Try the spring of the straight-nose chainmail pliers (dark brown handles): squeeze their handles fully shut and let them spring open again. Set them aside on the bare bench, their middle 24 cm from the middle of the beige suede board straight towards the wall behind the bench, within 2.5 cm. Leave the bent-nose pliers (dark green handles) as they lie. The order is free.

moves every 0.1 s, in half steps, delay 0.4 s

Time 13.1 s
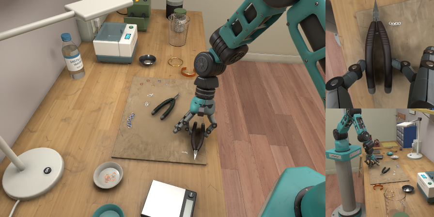C545 R530637366492591460402500521036t500472621i519573619m500523622r481573619

hold
R483498507500506500500
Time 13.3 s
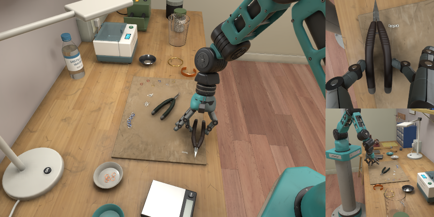C545 R530634366492591460402500521036t500472621i519571620m500523622r481571620

R463496517500516500500
R443494526500526500500
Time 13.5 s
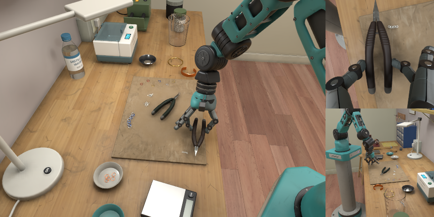C545 R530633366492591460402500521036t500472621i519571620m500523622r481571620

R433494532500532500500
R426494536500534500500
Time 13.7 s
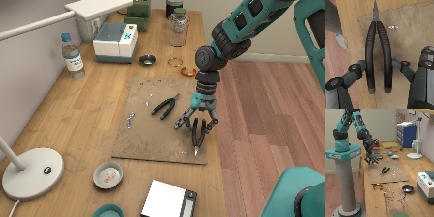C545 R529633366491591460402500522036t500472621i519571620m500523622r481571620

R423494535500534500500
R421492535500536500500
